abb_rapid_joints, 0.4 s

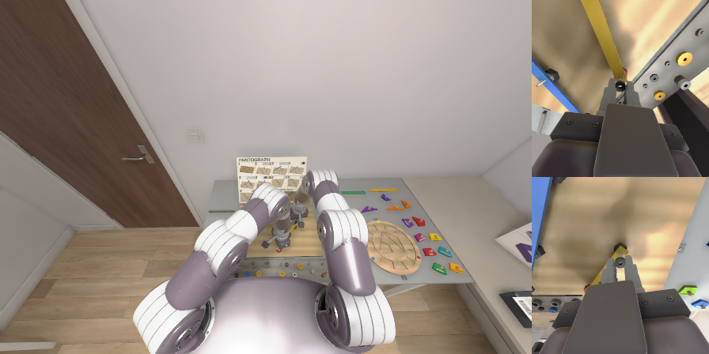R joints -2 69 18 74 1 19 -9, 494 -172 69, 0 0 -100, 18 -98 0, 18. L joints -41 69 12 86 -1 12 -24, 367 -76 68, 0 0 -100, -91 -40 0, 18. Torso joints 872. Base. Camera 22 -3 955, 67 -1 -74, -2 -100 0
T_ROB_R: MoveAbsJ [-2.3,68.6,17.6,74.3,0.5,19.2,-8.6], vmax, fine, tool0;
T_ROB_R: g_MoveTo 18.4;
T_ROB_L: MoveAbsJ [-41.0,69.0,12.5,85.9,-0.9,12.4,-24.3], vmax, fine, tool0;
T_ROB_L: g_MoveTo 18.3;
Set_torso [871.7];
Set_base [0.0,0.0,0.0];

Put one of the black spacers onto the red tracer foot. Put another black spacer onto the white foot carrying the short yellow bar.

T_ROB_R: MoveAbsJ [-2.2,70.3,17.5,72.8,0.5,18.8,-8.7], vmax, fine, tool0;
T_ROB_R: g_MoveTo 0.0;
T_ROB_L: MoveAbsJ [-40.9,70.7,12.6,84.4,-0.9,12.0,-24.3], vmax, fine, tool0;
T_ROB_L: g_MoveTo 0.0;
Set_base [-0.1,0.1,0.0];
